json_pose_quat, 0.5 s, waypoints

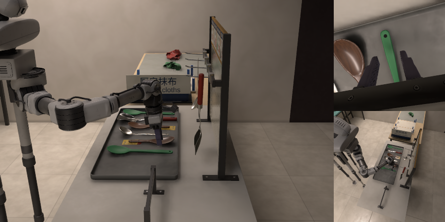R 751 0 64, 14 -1 -99, -1 -100 1, 42. Base. Camera 841 -1394 686, -4 94 -34, 100 4 -1
{"arm": {"position": [0.751, 0.000, 0.064], "rotation": [0.003, 0.998, -0.004, 0.070], "gripper": 0.042}, "base": [0.000, 0.000, 0.000]}

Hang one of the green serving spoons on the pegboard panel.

{"arm": {"position": [0.743, 0.003, 0.022], "rotation": [0.008, 1.000, 0.003, 0.001]}}
